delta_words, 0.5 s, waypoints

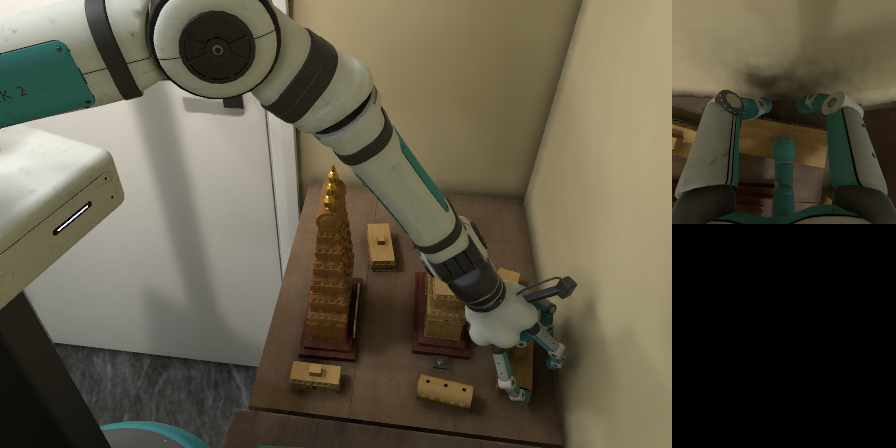R 289 715 493, 56 83 -5, -72 45 -52, 66, tips 0 -37 147, 35 -11 147, 40 52 147, 12 -17 93, -64 -22 147. Base. Camera 753, 0 67 74, 100 0 0

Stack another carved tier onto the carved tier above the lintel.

R right 1 up 7 away 1 tipaway 0 close 16t500500500i500500500m485489499r500500500l509504500 B500500500
